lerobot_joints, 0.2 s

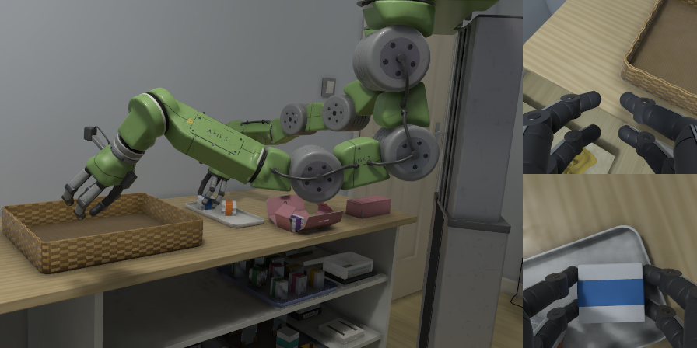R joints 35 43 24 15 47 -89 43, 640 -475 831, 31 21 -93, 56 -83 0, 55, tips 18 -35 147, 18 36 147, -18 36 147, -18 -35 147. L joints 17 -15 76 53 45 -93 93, 638 287 985, 63 -11 -77, -18 -98 0, 17, tips 18 17 147, 18 -16 147, -18 -16 147, -18 17 146. Torso joints 713. Base. Camera 94 1146 1242, 21 -96 -18, -97 -23 6
{"right_j1.pos": 34.5, "right_j2.pos": 43.5, "right_j3.pos": 23.6, "right_j4.pos": 15.0, "right_j5.pos": 47.2, "right_j6.pos": -88.7, "right_j7.pos": 43.0, "right_grip.pos": 44, "right_thumb_x.pos": 18.4, "right_thumb_y.pos": -34.7, "right_thumb_z.pos": 147.0, "right_index_x.pos": 18.4, "right_index_y.pos": 36.2, "right_index_z.pos": 147.2, "right_middle_x.pos": -18.4, "right_middle_y.pos": 36.5, "right_middle_z.pos": 147.3, "right_ring_x.pos": -18.4, "right_ring_y.pos": -34.5, "right_ring_z.pos": 147.2, "left_j1.pos": 16.7, "left_j2.pos": -15.2, "left_j3.pos": 76.0, "left_j4.pos": 53.5, "left_j5.pos": 45.1, "left_j6.pos": -93.0, "left_j7.pos": 92.8, "left_grip.pos": 13, "left_thumb_x.pos": 18.4, "left_thumb_y.pos": 16.6, "left_thumb_z.pos": 146.6, "left_index_x.pos": 18.4, "left_index_y.pos": -16.4, "left_index_z.pos": 146.6, "left_middle_x.pos": -18.4, "left_middle_y.pos": -16.5, "left_middle_z.pos": 146.7, "left_ring_x.pos": -18.4, "left_ring_y.pos": 16.7, "left_ring_z.pos": 146.4, "t1.pos": 712.5, "forward.pos": 0.0, "left.pos": 0.0, "turn_left.pos": 0.0}

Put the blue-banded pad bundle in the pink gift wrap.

{"right_j1.pos": 34.5, "right_j2.pos": 43.6, "right_j3.pos": 23.7, "right_j4.pos": 14.9, "right_j5.pos": 47.3, "right_j6.pos": -88.8, "right_j7.pos": 43.1, "right_grip.pos": 31, "right_thumb_x.pos": 18.4, "right_thumb_y.pos": -33.1, "right_thumb_z.pos": 146.0, "right_index_x.pos": 18.4, "right_index_y.pos": 30.6, "right_index_z.pos": 146.1, "right_middle_x.pos": -18.4, "right_middle_y.pos": 30.5, "right_middle_z.pos": 145.3, "right_ring_x.pos": -18.4, "right_ring_y.pos": -30.1, "right_ring_z.pos": 146.3, "left_j1.pos": 16.7, "left_j2.pos": -15.2, "left_j3.pos": 76.0, "left_j4.pos": 53.5, "left_j5.pos": 45.1, "left_j6.pos": -93.0, "left_j7.pos": 92.8, "left_grip.pos": 13, "left_thumb_x.pos": 18.4, "left_thumb_y.pos": 16.4, "left_thumb_z.pos": 146.5, "left_index_x.pos": 18.4, "left_index_y.pos": -16.5, "left_index_z.pos": 146.5, "left_middle_x.pos": -18.4, "left_middle_y.pos": -16.6, "left_middle_z.pos": 146.4, "left_ring_x.pos": -18.4, "left_ring_y.pos": 17.0, "left_ring_z.pos": 146.5, "t1.pos": 712.5, "forward.pos": 0.0, "left.pos": 0.0, "turn_left.pos": 0.0}
